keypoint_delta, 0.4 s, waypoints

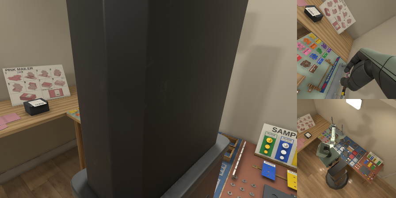R -182 239 1111, 24 96 15, -71 7 70, 8, tips 19 37 148, 21 76 150, 8 52 90, -13 49 79. Base. Camera 552, 2 36 93, 100 -4 0

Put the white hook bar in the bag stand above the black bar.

R501500500496500503502500497t501500500i500499500m499500499r500500500 B396499509
